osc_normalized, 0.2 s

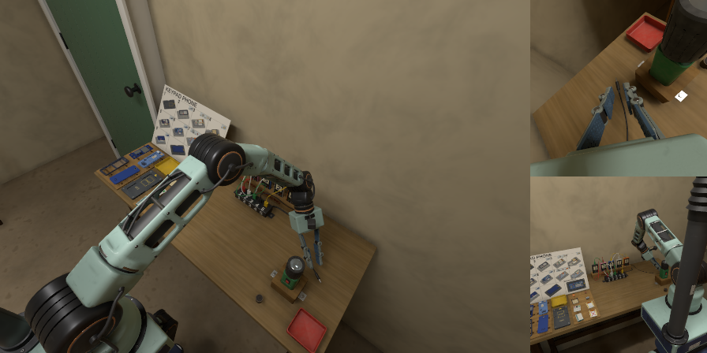R 539 -254 62, -30 -56 -78, -86 51 -3, 23. Base. Camera 111 -299 867, 57 37 -73, 60 -79 7

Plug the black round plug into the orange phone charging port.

[-0.038, -0.090, -0.072, -0.021, 0.073, 0.024, 0.67, 0.000, 0.000, 0.000]
